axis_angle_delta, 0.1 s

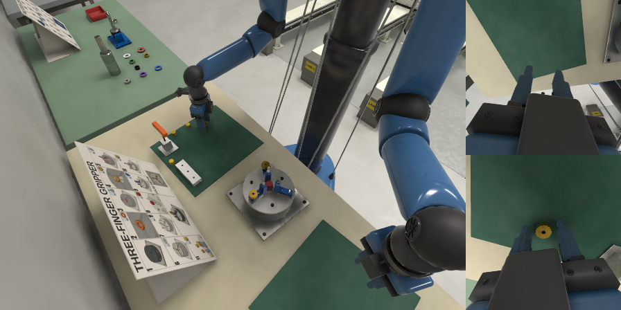R 369 -273 30, 0 0 -100, 85 52 1, 44. L 490 426 223, 0 0 -100, -48 -88 0, 35. Base. Camera 730 320 763, -37 -44 -82, -72 69 -5

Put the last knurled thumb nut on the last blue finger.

right position: 0.0 0.0 0.1; gripper: 1.5
left position: 0.0 0.0 0.0
base: 0.0 0.0 0.0
